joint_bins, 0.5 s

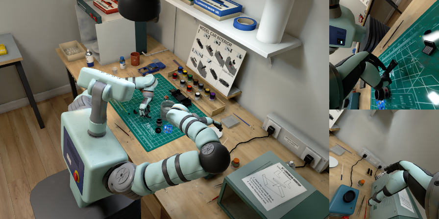R joints 135 67 -100 131 99 -108 145, 504 -157 1063, 30 -11 -95, 89 -32 32, 81, tips 13 -10 103, 18 89 104, 3 90 105. L joints 49 65 -33 90 158 -128 -81, 453 294 825, 12 -26 -96, 90 44 -1, 3, tips 14 -27 91, 15 -48 92, 5 -36 55. Torso joints 172. Base. Camera -112 -717 1889, 43 62 -66, 84 -54 3

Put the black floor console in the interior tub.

128 128 128 128 128 128 128 255 128 128 128 128 128 128 128 128 128 118 138 140 147 109 158 150 0 128 128 128 128 128 128 128 127 126 128 128 128 128
